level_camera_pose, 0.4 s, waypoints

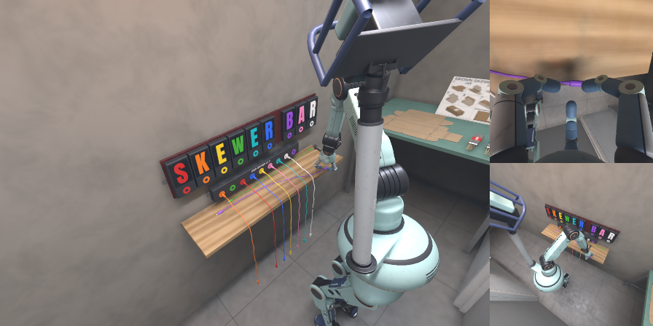R 394 835 1110, 6 94 34, 99 -10 10, 35, tips 0 -26 132, 22 13 133, -22 12 132. Base. Camera 1661, -6 56 83, 99 10 0
R599709528506594534599490510035t500500500i500500500m500500500 B500500500

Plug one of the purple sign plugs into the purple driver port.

R598708526523586546595491470035i501500500
